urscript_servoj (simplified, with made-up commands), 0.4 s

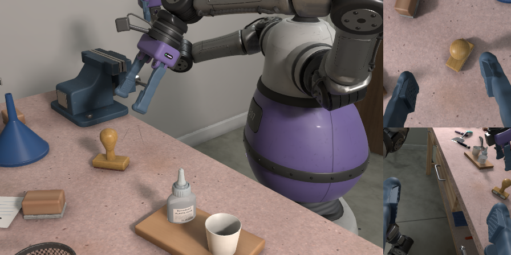R joints 69 21 -23 97 -60 88 -22, 413 -56 247, -31 91 -27, 95 29 -9, 100. L joints -19 136 34 111 -79 67 72, 510 335 154, 52 19 -83, 40 -92 4, 73. Torso joints 229. Camera 489 1107 447, -11 -90 -42, -99 12 0
right: servoj([1.2020, 0.3673, -0.4022, 1.6984, -1.0434, 1.5347, -0.3855])
right: rq_move(0)
left: servoj([-0.3248, 2.3680, 0.5939, 1.9296, -1.3729, 1.1629, 1.2544])
left: rq_move(70)
set_torso([0.229])

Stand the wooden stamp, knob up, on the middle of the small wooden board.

right: servoj([1.2035, 0.3667, -0.4014, 1.6974, -1.0418, 1.5352, -0.3846])
left: servoj([-0.5648, 2.4097, 0.7070, 1.6814, -1.1948, 1.2379, 1.0671])
set_torso([0.228])
